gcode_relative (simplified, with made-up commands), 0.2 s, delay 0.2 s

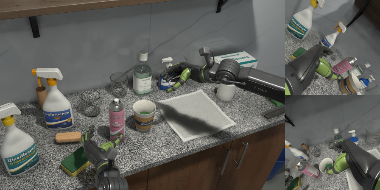R 668 66 225, 8 79 -60, 100 -10 1, 74, tips 15 2 124, 21 92 126, 4 91 125, -12 91 122, -28 93 108. L 550 304 131, 87 -48 -12, -49 -87 -1, 86, tips 15 4 124, 21 -97 126, 4 -97 126, -13 -98 122, -28 -96 107. Camera -87 348 775, 77 -20 -61, -22 -97 4

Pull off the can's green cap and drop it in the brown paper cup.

T1 G91 G1 X0.1 Y-0.4 Z1.1 A0.0 B0.0 C0.0 S74.8
T2 G91 G1 X-1.0 Y-0.1 Z1.3 A0.0 B0.0 C0.0 S86.2
